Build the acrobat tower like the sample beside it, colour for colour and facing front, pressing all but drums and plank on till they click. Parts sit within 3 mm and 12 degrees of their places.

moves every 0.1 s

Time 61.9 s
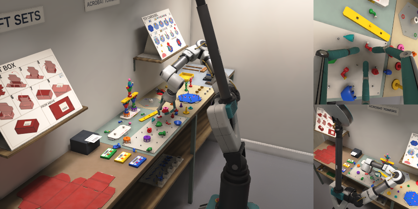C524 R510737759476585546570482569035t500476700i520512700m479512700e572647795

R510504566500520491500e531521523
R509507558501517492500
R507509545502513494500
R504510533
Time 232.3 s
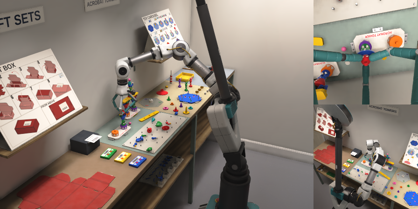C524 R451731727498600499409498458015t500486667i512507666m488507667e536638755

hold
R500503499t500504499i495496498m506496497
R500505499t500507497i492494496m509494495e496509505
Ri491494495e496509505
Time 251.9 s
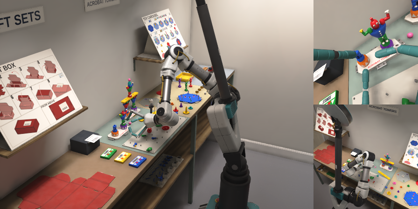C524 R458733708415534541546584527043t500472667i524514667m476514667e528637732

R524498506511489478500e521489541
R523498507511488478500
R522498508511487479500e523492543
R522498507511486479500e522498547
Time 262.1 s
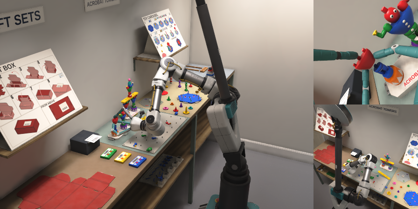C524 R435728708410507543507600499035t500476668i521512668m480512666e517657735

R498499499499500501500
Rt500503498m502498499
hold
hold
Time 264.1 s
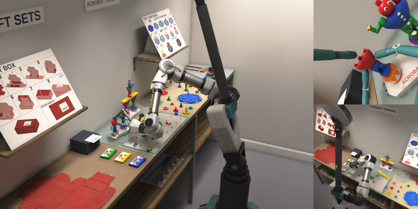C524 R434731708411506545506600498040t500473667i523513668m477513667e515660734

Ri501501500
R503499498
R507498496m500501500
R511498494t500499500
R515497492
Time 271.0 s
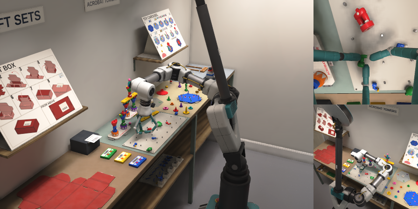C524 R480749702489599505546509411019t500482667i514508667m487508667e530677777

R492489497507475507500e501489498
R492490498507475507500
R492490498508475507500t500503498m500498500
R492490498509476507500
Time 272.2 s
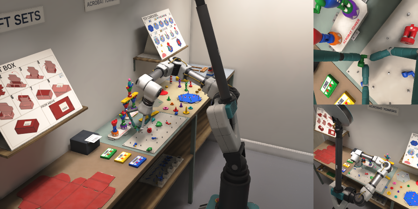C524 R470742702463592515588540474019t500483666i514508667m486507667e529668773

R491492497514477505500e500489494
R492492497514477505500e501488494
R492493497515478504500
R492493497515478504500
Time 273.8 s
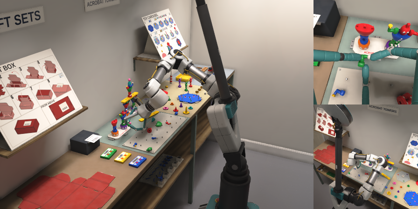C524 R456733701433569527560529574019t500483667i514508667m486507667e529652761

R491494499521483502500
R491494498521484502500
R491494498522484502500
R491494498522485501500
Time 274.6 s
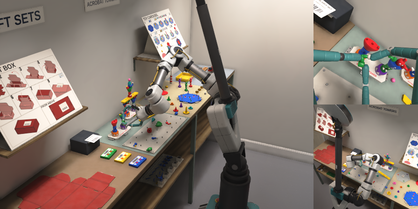C524 R449729701422553532532490594019t500483667i514508667m486507667e528645751

R490494498523487501500
R490495498524488500500
R490494498524488500500e500489477
R489494498525489500500
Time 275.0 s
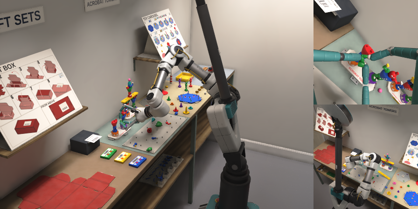C524 R446727700417545534520467592019t500483667i514508667m486507667e528642745

R489494498525489500500
R489494499525490500500
R489495499525491500500
R488495499525491500500
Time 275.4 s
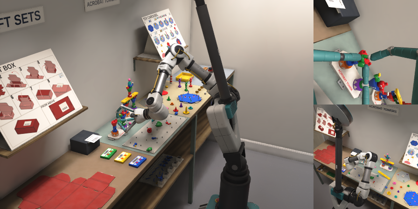C524 R442725700414536535510444582019t500483667i514508667m486507667e528638737

R488495499526492500500
R487495499526492500500
R486494500526493500500e494504483
R486495500526493500500e492508487
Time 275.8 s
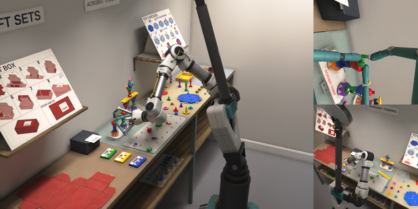C524 R438723701411526537504424564019t500483667i514508667m486507667e528637729

R486496500524494500500e491510489
R486497500522495500500e492509492
R486497501518497500500e492510497
R486498502514498500500e491513502
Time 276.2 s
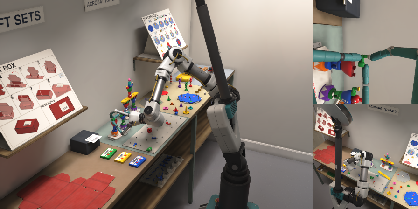C524 R433722701409518537501411546019t500483667i514508667m486507667e525640726

Rt500503498i498497498m501499499
hold
hold
hold
R500499499
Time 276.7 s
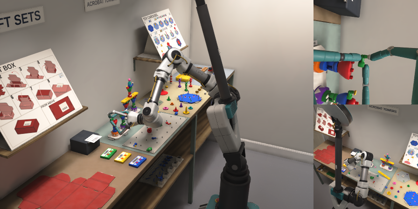C524 R431722702409516537500409541019t500483666i514508667m486508667e524642727

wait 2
R500500499500500499500
R500502499499501498500
R500505499498502497500
R500507499498503497500
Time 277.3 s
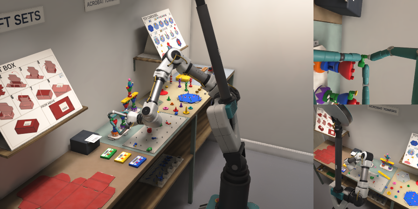C524 R431723702409518538499409542019t500483666i514508667m486508667e524642727

R500509499
R500508499499501498500
R500506499
hold
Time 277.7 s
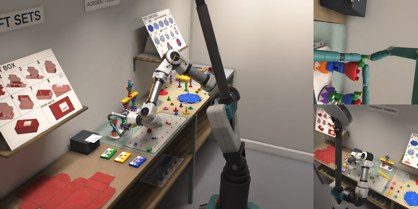C524 R431726702410521539498410543019t500483666i514508667m486508667e523644727

hold
hold
hold
Rt500501499i499498499m500499500
Rt500499500i499500500m500499500
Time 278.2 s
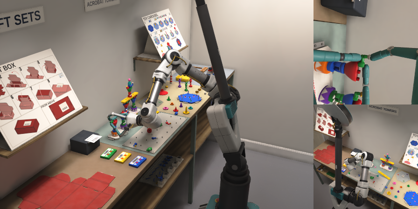C524 R431726702410521539498410543020t500483666i514508667m486508667e523644727

Ri501501500m499500500
Rt500499500i502501500m498501500
Rt500498500i502501500
hold
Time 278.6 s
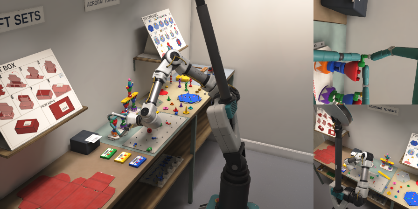C524 R431726702410521539498410543024t500481666i516509667m485509667e523644727

R503498498t500500501i502501500m498501500
R507497496t500500501
R511496494
R515495492
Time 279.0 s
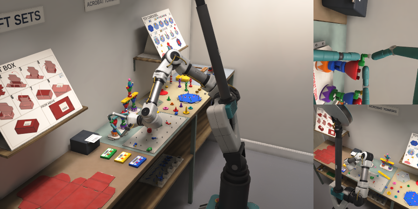C524 R432726702410521539498410543027t500480667i517510667m483510667e523643727

R518495491499501499500t500499500i501500500m499501500
R521496489498501497500
R522498488495501494500t500499500
R523500487491501490500
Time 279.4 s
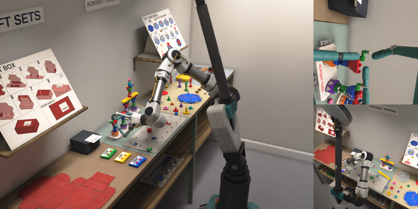C524 R438725699411524539496411545029t500479667i518510667m482511667e524641727

R524502486488502487500
R524503485485503484500
R524504484484504482500
R522505484483504481500
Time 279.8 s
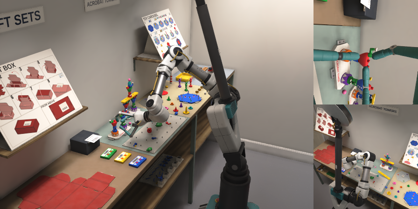C524 R445727695417542537485419557029t500479668i518510667m482511667e526640733

R521506485483504480500
R520506485483504480500
R519507486483505480500
R518507486483506480500
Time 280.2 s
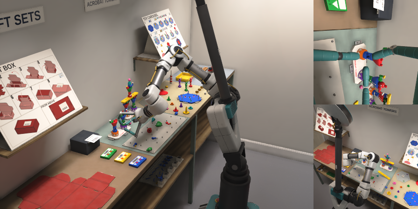C524 R452731690430564531473435571029t500479668i518510667m482511667e527642742

R517508486484507480500
R516508487484507479500
R516509487485507479500
R516509487485507479500e493522517
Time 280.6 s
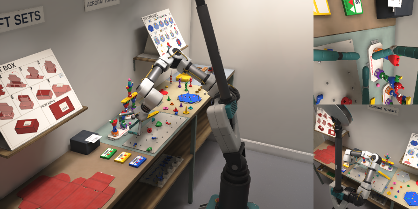C524 R458735686447582523467455583029t500479668i518510667m482511667e526647748

R516510487486507479500
R516511487486508479500
R515512488487508479500
R515515488487508478500
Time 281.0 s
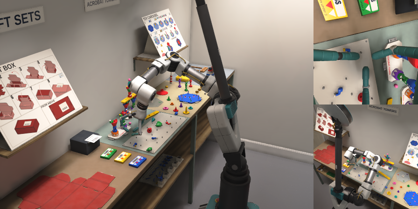C524 R464740682468594514466476591029t500479668i518510667m482511667e523654751

R514517488488508479500
R513518489489508481500
R511519491492507484500
R509519493494505487500
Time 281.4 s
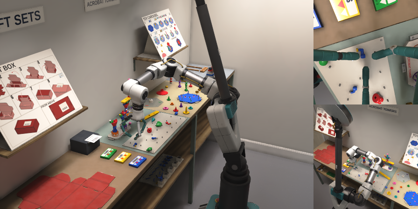C524 R470745678489599504471493595029t500479668i518510667m482511667e520663753

R506516494496503491500
R504511496
hold
hold
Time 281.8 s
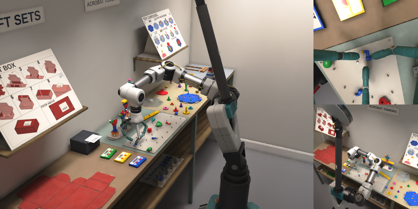C524 R472750677497600500473499596029t500479668i518510667m482511667e518668753

hold
hold
hold
R501507500
R501515500
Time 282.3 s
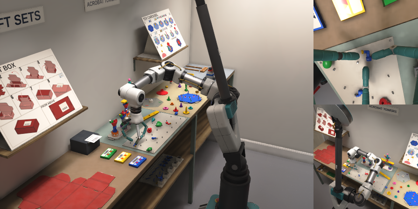C524 R472751677497600500473499596029t500479668i518510667m482511667e518668753

R501522500
R500522499
R500515499
hold
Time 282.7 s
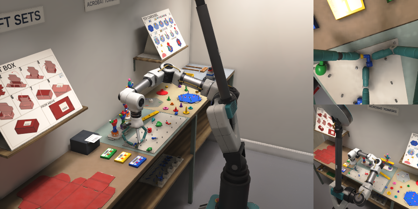C524 R472757677497600500473499596029t500479667i518510667m482511667e517672753

hold
Rt500502500i497499500m502499500
Rt500504501i496498500m504497500
Rt500504501i496498500
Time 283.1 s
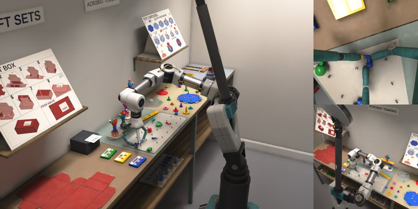C524 R472757677497600500473499596022t500483667i515509668m485509667e517672753

Rt500504501i496497500m504498500
R500501500t500501500i498499499m501500499
Rt500502498i496497497m504498497
Rt500503498i495497497m505497497
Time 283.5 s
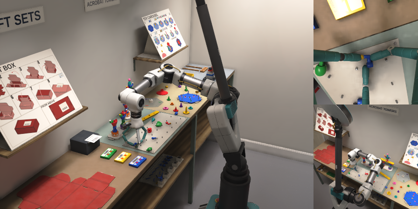C524 R472757677497600500473499596020t500484666i514508667m486508667e517672753

Rm504498498
hold
hold
R500496500
R500492500500501500500
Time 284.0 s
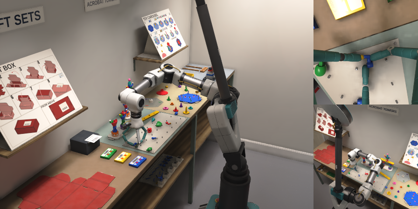C524 R472757677497600500473499596019t500484666i514508667m486507666e517672753

R500488500501504501500
R499484501501507502500t500501500i497498498m502500500e503488499
R498483502502511504500
R497484504503515506500
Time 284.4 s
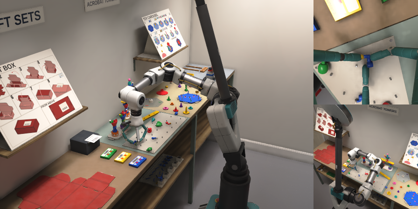C524 R471754677496600501478498598020t500484667i515508667m486508667e518669753

R496485506503520508500
R496485507503523509500
R495486507503524510500
R494487507503524510500
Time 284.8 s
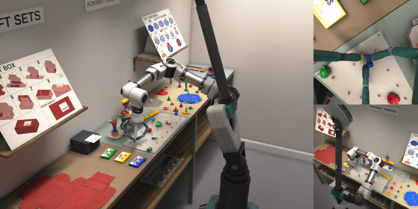C524 R469749680488599506501494600020t500484667i515508667m486508667e520663753

R494488507502524511500
R494489508501525512500
R494489508501525512500
R495489508500524512500
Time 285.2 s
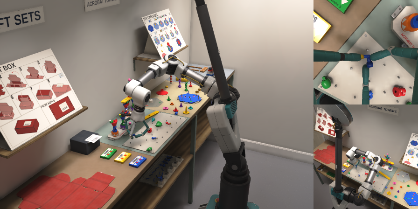C524 R467746683479597512527494596020t500484667i515508667m486508667e522657752

R495490507500524513500e507482495
R494490507499524513500e507482494
R495491508499524514500
R494491508498523514500
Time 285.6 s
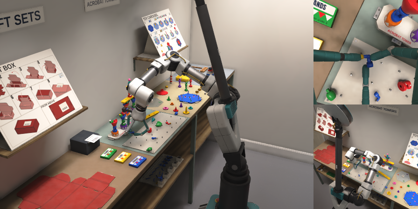C524 R464743686469594518551500586020t500484667i515508667m486508667e524651750

R495491508498523514500
R494492508497523514500
R494492507496523515500
R494492507496522515500
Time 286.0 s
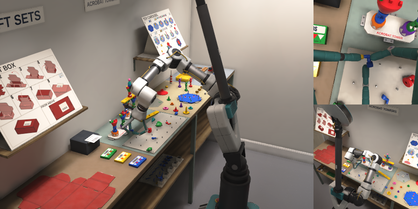C524 R462740689461589524569511571020t500484667i515508667m486508667e526647748

R494492507495522516500
R494492507495521516500
R494492508494521516500
R494492508494521516500
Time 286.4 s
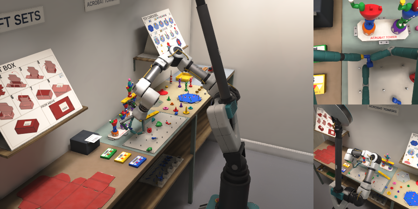C524 R459738692453583529580527553020t500484667i515508667m486508667e528643746

R494492508493520517500
R494492508493520517500
R494492507493519518500e503492492
R494493508492519518500
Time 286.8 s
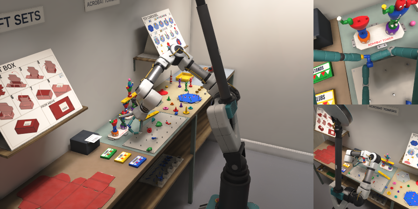C524 R457735695445576534583545533020t500484667i515508667m486508667e529641744

R494493508492519518500
R494493508491518518500
R494493508491518519500
R494494508490517519500
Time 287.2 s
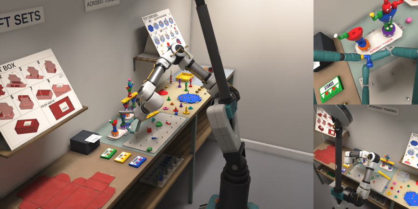C524 R454733698438569538577562512020t500484667i515508667m486508667e529639742

R493493508490516520500
R493493508489516520500t500502499i498498499m502499499
R493493508489515520500
R493493508489515520500
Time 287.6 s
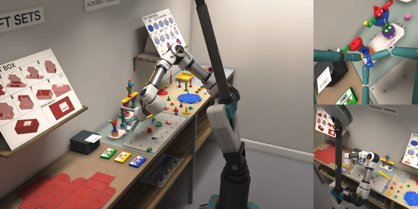C524 R452730701432560542563577492020t500484667i515508667m486508667e529639741

R492494509488514520500e496504496
R492494509488514520500
R492494509488513520500
R492494509487512521500
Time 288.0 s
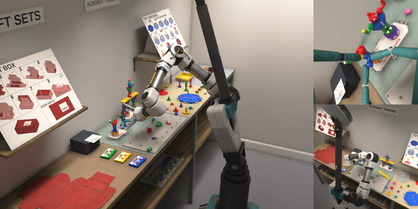C524 R449728705427550546543586474020t500484667i515508667m486508667e528640739

R492494509487512521500
R491494509487511521500
R491494509487510521500
R490494510487510522500e493511503
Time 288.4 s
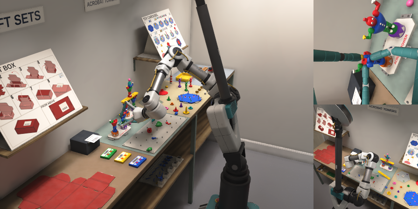C524 R446726708423540549520589458020t500484667i515508667m486508667e526643740

R490494510486509522500e493511501
R489494511486508522500
R489495511487507520500
R489496511488506518500
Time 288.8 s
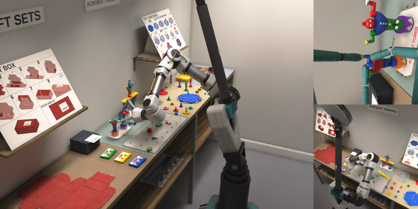C524 R442724712419529551496583445020t500484667i515508667m486508667e524646740

R488498510490505515500
R488498509493504512500
R491499506
R495499503498501504500
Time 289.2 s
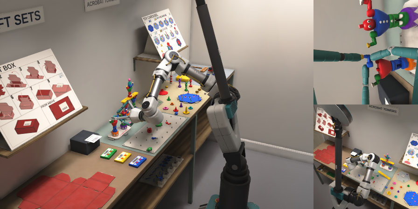C524 R438723715418523552482576438020t500484667i515508667m486508667e522649742

hold
hold
hold
R501503498500499501500
